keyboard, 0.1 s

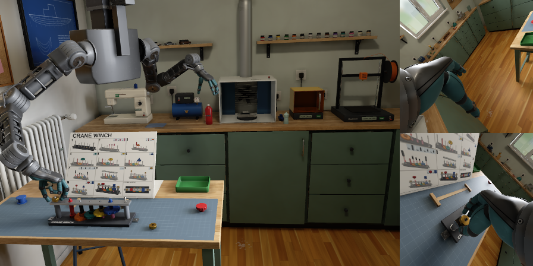R -588 562 1131, -1 100 -1, 95 1 31, 33, tips 15 23 124, 24 71 125, 6 71 125, -10 40 66. L 26 306 1926, 0 100 0, -81 0 59, 96, tips 15 12 123, 21 -106 124, 4 -106 125, -13 -107 122. Base. Camera 660, -1 28 96, 100 5 0

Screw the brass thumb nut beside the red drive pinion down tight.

R> x9 thumb 0 5 0 index -1 -10 0 middle 0 -5 0
